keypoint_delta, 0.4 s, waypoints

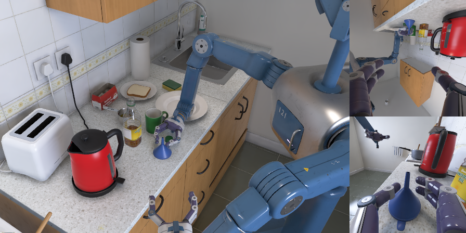R -14 884 980, -42 11 -90, -90 -15 41, 31, tips 0 -23 144, 12 24 146, -12 24 146. L 23 760 587, -9 0 100, -100 -1 -9, 100, tips 0 60 145, 12 -58 146, -12 -58 146. Camera 942, 2 61 79, 100 -4 0

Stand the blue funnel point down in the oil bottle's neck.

R500502497505500497493498503t500495501i500502501m500503500 L500500500496499500505500501i500500500m500500500
